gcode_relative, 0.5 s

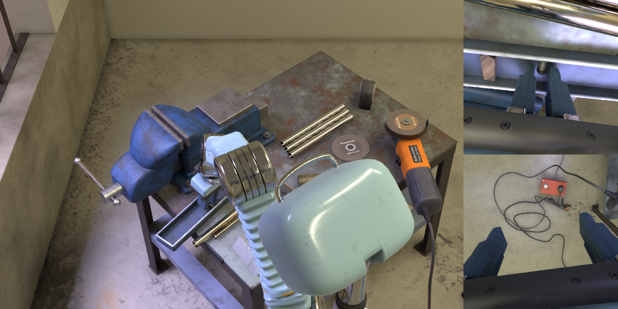R 451 20 775, 0 0 -100, 0 100 0, 94. L 175 639 482, -2 26 -97, -100 -8 0, 18. Camera -528 -399 1916, 42 56 -72, 76 -65 -6

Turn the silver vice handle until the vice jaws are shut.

T2 G91 G1 X-13.3 Y3.0 Z45.1 A0.4 B-3.1 C0.0 S17.7
